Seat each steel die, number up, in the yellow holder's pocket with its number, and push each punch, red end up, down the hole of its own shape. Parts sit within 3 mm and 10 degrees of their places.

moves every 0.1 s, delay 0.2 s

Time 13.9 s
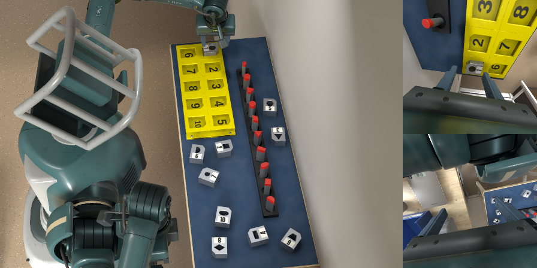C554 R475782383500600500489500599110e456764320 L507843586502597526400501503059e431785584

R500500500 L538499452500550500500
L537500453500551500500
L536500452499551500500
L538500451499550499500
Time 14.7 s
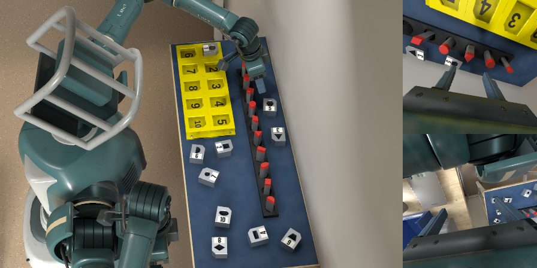C554 R475782383501600500490501599110e456764320 L539842545525597504485500599062e457776577

L508519490499506500500
L503511497500502500500
hold
L500501500
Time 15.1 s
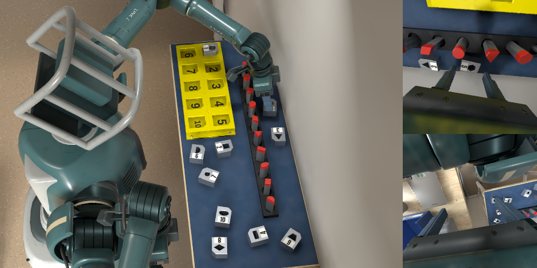C554 R475783383500600500490500599110e456764320 L545850537525597498506500600062e468778572

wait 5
L499500501
hold
hold
hold
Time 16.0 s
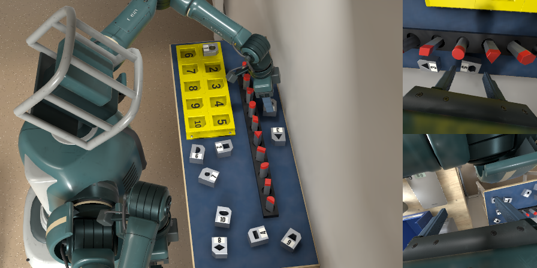C554 R475783383500600500490500599110e456764320 L545850537526597499506500600062e467778573

L501505499
L502511499
L501513500
L501510500
L500508500
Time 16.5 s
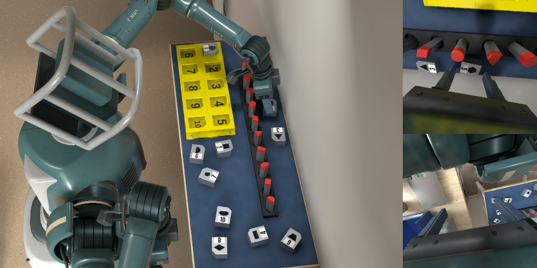C554 R475783383500600500490500599110e456764320 L545853537526597498506500600062e468779572

L500505500500499500475
L500502500
hold
L500500500
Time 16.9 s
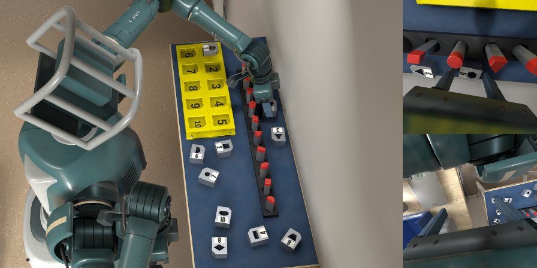C554 R475783383500600500490500599110e456764320 L545856537525597499505500600058e469780572

hold
hold
L500498500
L500488500
L500474500
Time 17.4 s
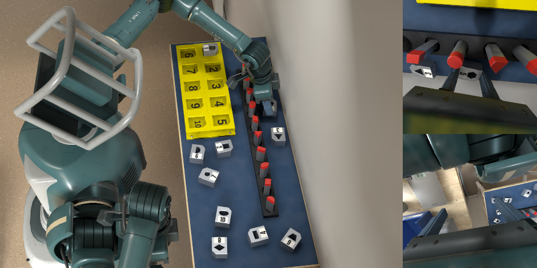C554 R475783383500600500490500599110e456764320 L545856537525597499505500600046e469780572

L498462499
L496457499e490482503
L492464497
L486476496
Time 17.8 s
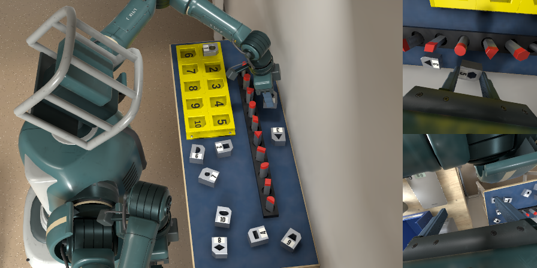C554 R475783383500600500490500599110e456764320 L545845537526597499505500600046e467778573

L475489493
L466496490500498500500
L466499491500487500500
L473500494500473500500
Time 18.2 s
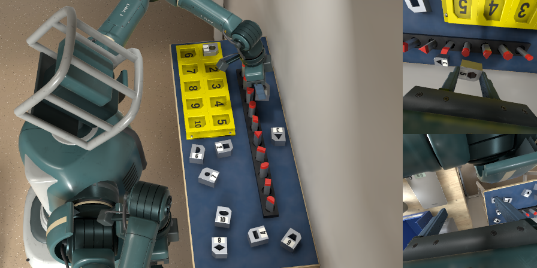C554 R475783383500600500490500599110e456764320 L537836534526597499504500600046e461773575

L481501497500461501500
L488500500500455501500e510491494
L491499500500452500500
L492499500501451500500
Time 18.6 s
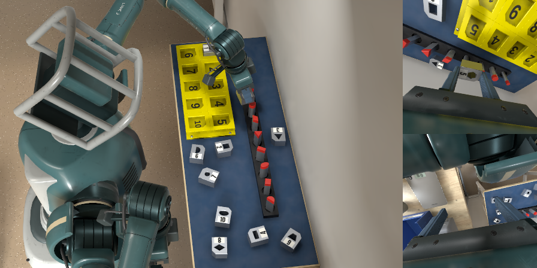C554 R475782383500600500490500599110e456764320 L526836532524597510461500592046e457774577

L492500500500450500500
L492501500500450500500
L492500500500451500500e514496491
L492500499500451500500e512494491
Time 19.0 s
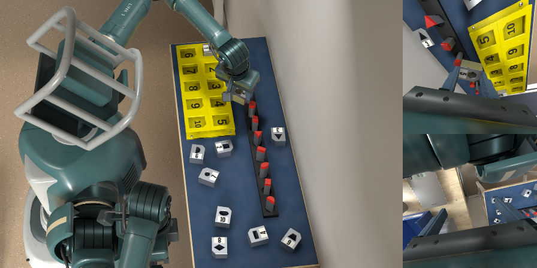C554 R475783383500600500490500599110e456764320 L522836532511597523409500542046e464771573

L492500498501451500500
L492500498501451500500
L492500497500451500500
L492501497500451500500
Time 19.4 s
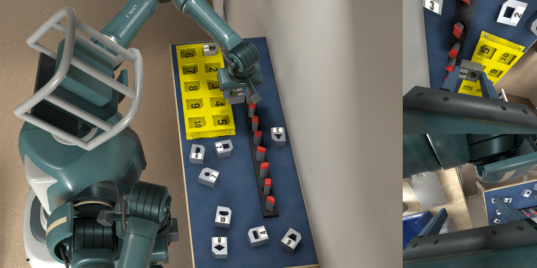C554 R475783383500600500490500599110e456764320 L519837532492597525405500470046e470769569

L493501496501451500500e499500501
L494500496501451500500e497499502
L494500495501451500500e493500505
L495501495500451500500e490502507
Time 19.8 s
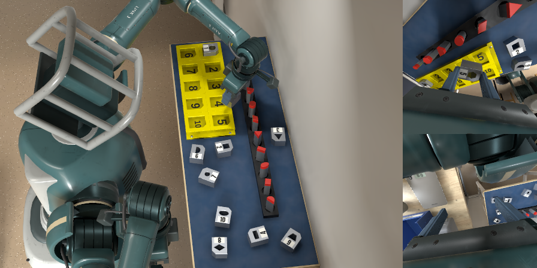C554 R475782383500600500490501599110e456764320 L516837530478597513449500414046e471770569

L496501496500451500500e488503508
L496502496501451500500e484502510
L495503495501451500500
L496503495500451500500
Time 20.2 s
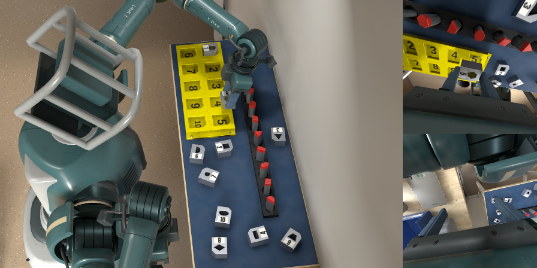C554 R475783383500600500490500599110e456764320 L513839528476597492530500404046e465771572

L496503496500451500500
L496505496500451501500
L496507497500451501500
L496511497500453501500e479505508
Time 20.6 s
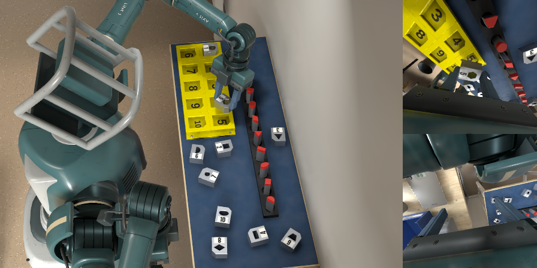C554 R475783383500600500490500599110e456764320 L512840526486597479581500442046e459773576

L496517497500460500500e485505505
L497521498500470500500e490509504
L498515499500483501500e495511503
L499506500
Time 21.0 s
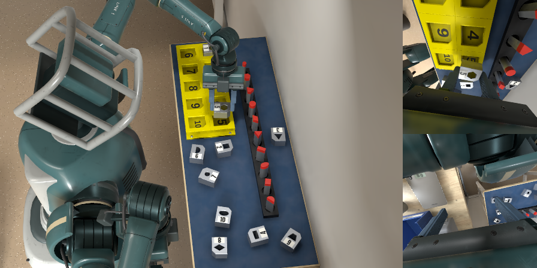C554 R475782383500600500490500599110e456764320 L510847525501597474600500502046e450776580

hold
L500499500
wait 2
L500502498501500499500
L500504497
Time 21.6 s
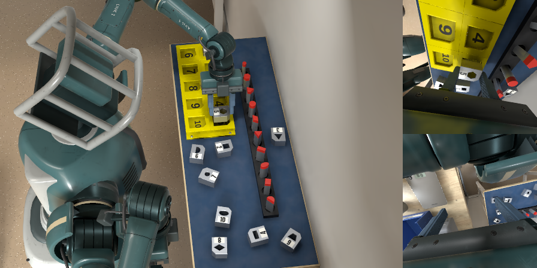C554 R475783383500600500490500599110e456764320 L510850525503597474599500511046e449779581

L500504498
L501503499500499500500
L500503500
L500504500
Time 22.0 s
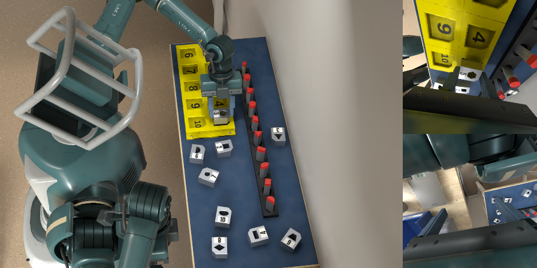C554 R475783383500600500490500599110e456764320 L510851524503597475599499511046e450779580

L500505500
L500506500
L500506500
L500505500
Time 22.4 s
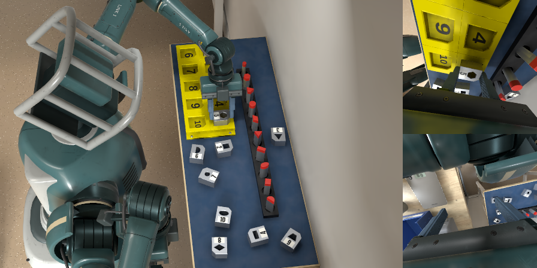C554 R475783383500600500490500599110e456764320 L510853524504597475599499512046e450780580

hold
hold
hold
L500503500500500500510
hold
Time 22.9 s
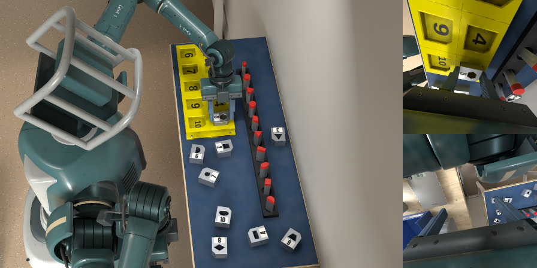C554 R475783383500600500490500599110e456764320 L510855524503597475599500512046e451780580

hold
hold
L499494500
L499483500
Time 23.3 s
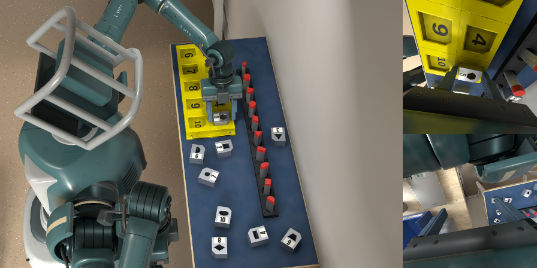C554 R475783383500600500490500599110e456764320 L510856524503597475599500512056e451780580

L501475497500501500500
L502475491501503500500
L504481479501506500500
L507489466502510500500
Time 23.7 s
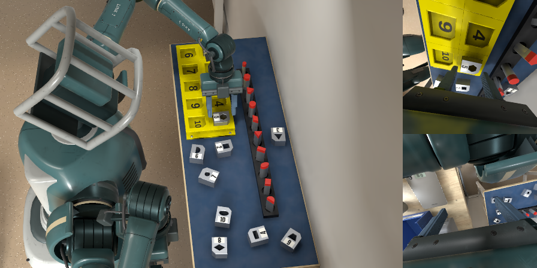C554 R475782383500600500490500599110e456764320 L510848523503597475599499511056e450779580

L510496455503516500500e546483477
L512499447504522500500
L512500444504526500500
L512501442504528499500
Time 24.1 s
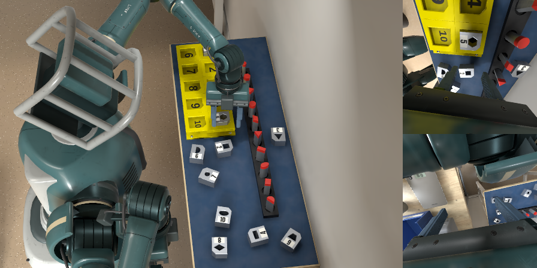C554 R475783383500600499490501599110e456764320 L514844507499598479600499492056e463773574

L513501442504530498500
L513500442505532497500e544494444
L514500442504532496500e537495442
L514500442503531496500
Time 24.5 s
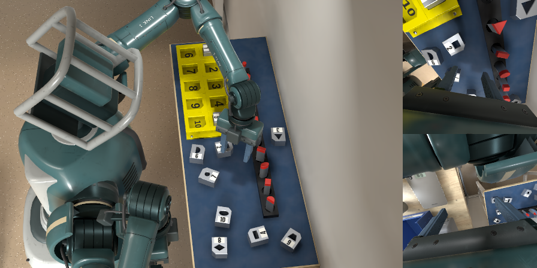C554 R475782383501600499490501599110e456764320 L519844482493599488587500450056e486770555

L514501442503530496500
L515501442503528495500
L514503443502525495500
L513505448501520496500
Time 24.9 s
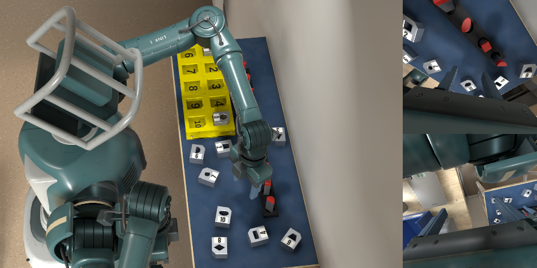C554 R475783383500600499490501599110e456764320 L525844457495600497555501417056e500769528

L511510457500515497500
L509516470500509498500
L506516483500504498500
L503509493
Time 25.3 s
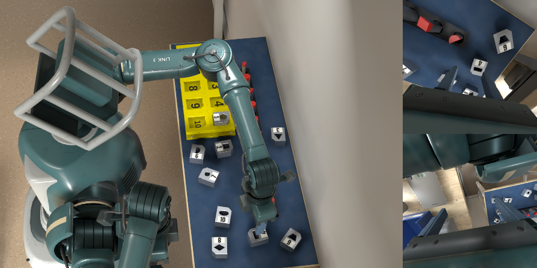C554 R475783383500600499490501599110e456764320 L530847435499600500530501405056e504774505

L502503499499500499500
hold
hold
L500500500500500500500
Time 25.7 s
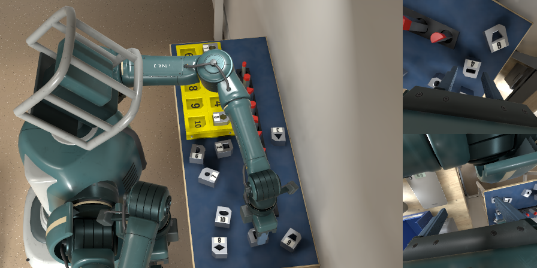C554 R475783383500600500490500599110e456764320 L532851433500600500528500404056e505777500

hold
L500503499
L501508498500501500500
L501511498
L501511499
L500509500
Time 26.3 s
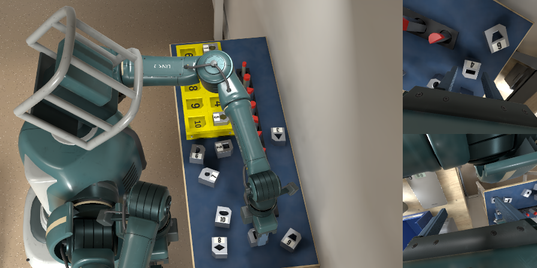C554 R475783383500600500490500599110e456764320 L532853432500600500527500404056e505779499

L500507500
L500504500500500500473
hold
hold
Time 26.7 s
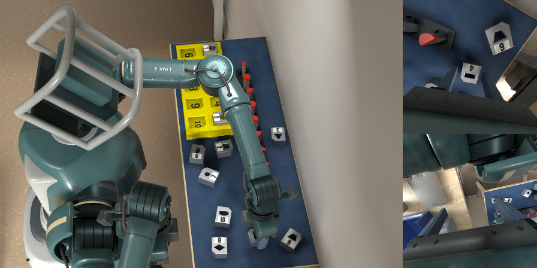C554 R475783383500600500490500599110e456764320 L532857432500600500527500404056e505781498

hold
hold
hold
L500494501
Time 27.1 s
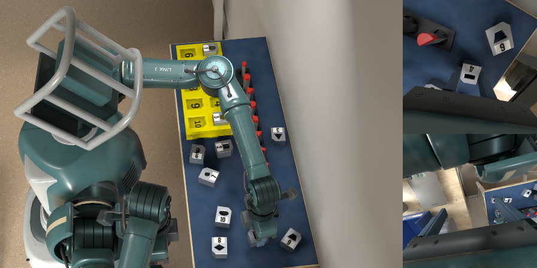C554 R475783383500600500490500599110e456764320 L532857432500600500527500404038e505781498

L499482502500501500500
L496472508500504500500
L491470517500509500500
L486476528500518500500
L482486541500528500500
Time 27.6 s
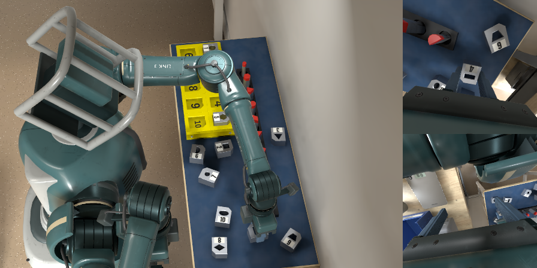C554 R475783383500600500490500599110e456764320 L531850433500600500525500403038e505777501

L479494550500538501500
L479498555500546501500
L482498555500550500500e484497555
L485498552500551500500e481498551
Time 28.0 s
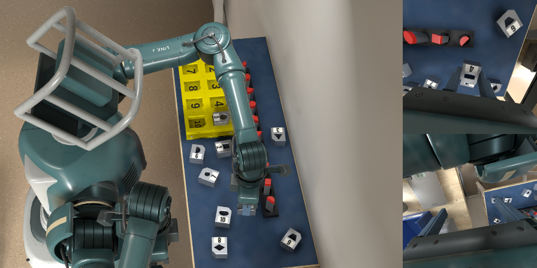C554 R475783383500600500490500599110e456764320 L524844450500600500485500401038e503772520

L489499550500551501500e479501547
L491499549500551501500e476504546
L493499549500551500500e473505544
L493499548500551500500e471505540
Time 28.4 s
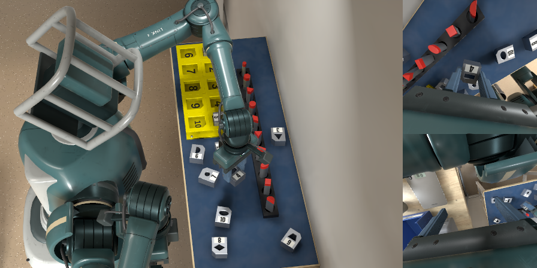C554 R475782383500600500490500599110e456764320 L517843472500600500422500438038e495771542

L494499548500551500500e469504536
L494498548500551500500e466505535
L494498549500551500500e463506533
L494498551500551500500e460507531
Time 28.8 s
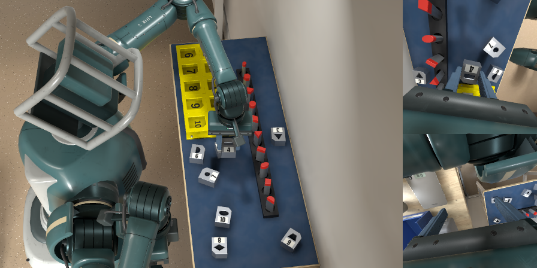C554 R475783383500600500490500599110e456764320 L514843496500600500402500519038e479774564

L494498554500550500500e456507529
L493498556500548500500e454509526
L493500555500544500500e456510521
L494503550500536500500e462509515
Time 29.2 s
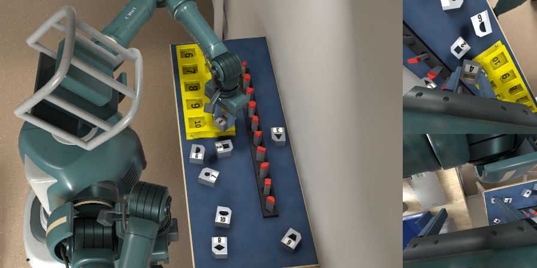C554 R475783383500600500490500599110e456764320 L511843516500600500434501575038e465777574

L495509540500526500500e471509510
L497517527501516500500e484508505
L499520515501508500500e492506503
L500512506e499503500
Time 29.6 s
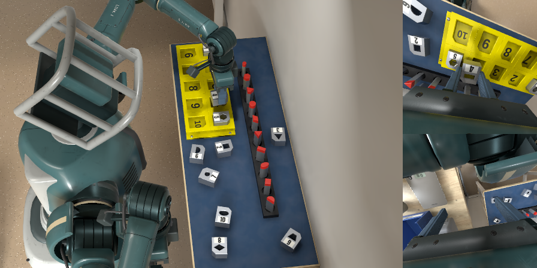C554 R475782383500600500490500599110e456764320 L508845537500600499481501598038e448781581

L500503501500501500500
hold
hold
L500502499500500499500
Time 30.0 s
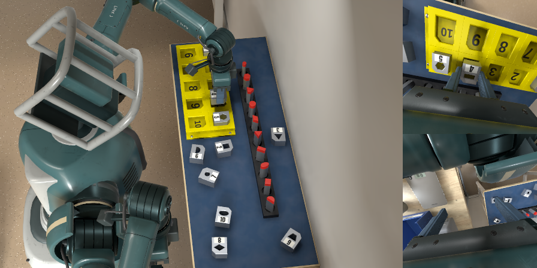C554 R475783383500600500490500599110e456765320 L508851542500600500489500599038e446783582

L501505498
L500506499
L500505500
L500505500
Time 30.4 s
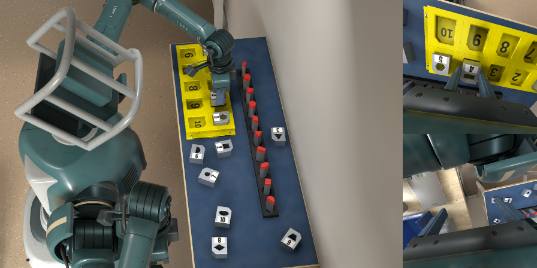C554 R475782383500600500490500599110e456764320 L508852541501600500489500599038e446783582

L500506500
L500506499
L500505499
hold
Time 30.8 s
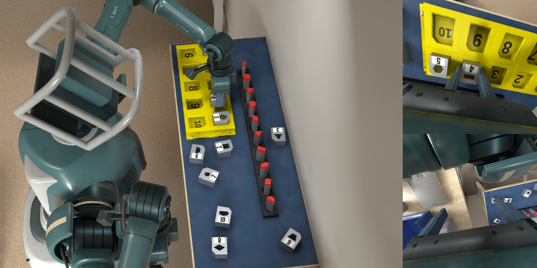C554 R475783383500600500490501599110e456764320 L508855541501600500489500599038e447784581

hold
hold
L500502500500500500510
hold
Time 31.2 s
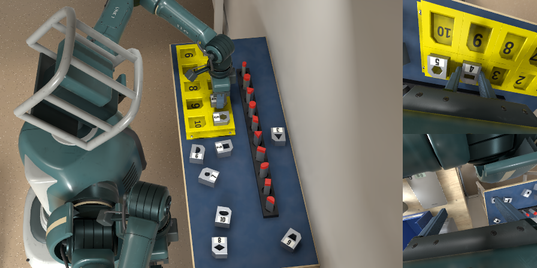C554 R475783383500600500490500599110e456764320 L508856541501600501489499599038e447784581

hold
hold
L500493500
L501481499
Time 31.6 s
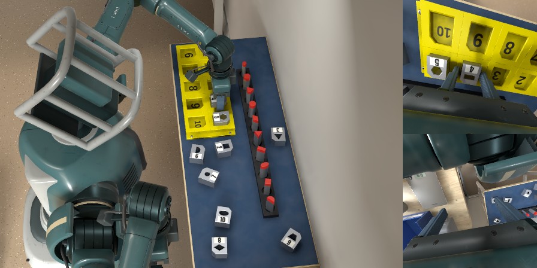C554 R475783383500600500490500599110e456765320 L508856541501600501489499599048e448784581

L504472497500500499500
L510469493
L518473486500501498508
L528482479500502496500
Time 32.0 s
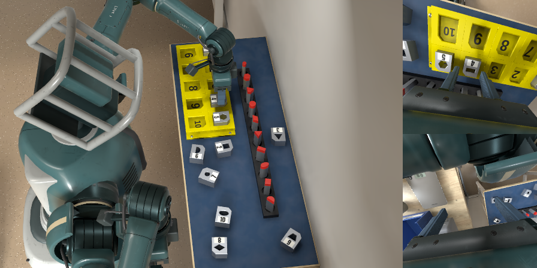C554 R475782383500600500490500599110e456764320 L510846540502600501489500599048e448782581

L537491472501502493510e535487486
L546497465501503491500
L550499462500504490500
L551501462500504489500
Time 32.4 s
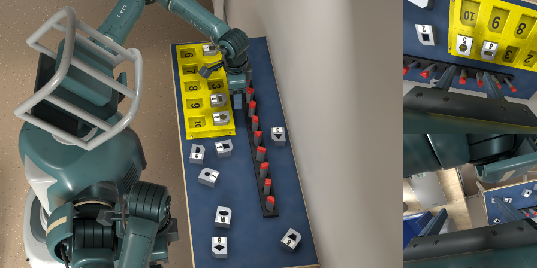C554 R475782383501600499490501599110e456764320 L523840530509600501491500600062e458778577

L545504466500503490500
L536509472500502493500
L526517481500501496500
L516524489500501497500
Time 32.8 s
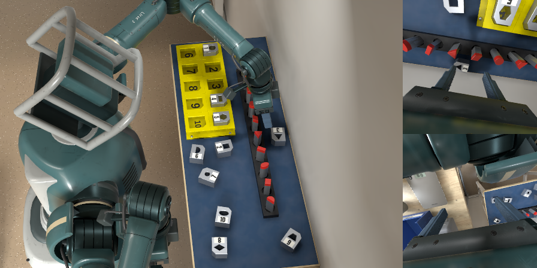C554 R475783383500600500490501599110e456764320 L543841515523597501496500600062e476777567

L507522495
L502512499
L501504500
hold
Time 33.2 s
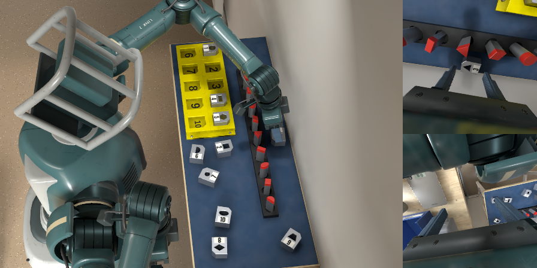C554 R475783383500600500490501599110e456764320 L549850510526597501498500600062e483780561

hold
hold
L500505501
L501510501
L501512501
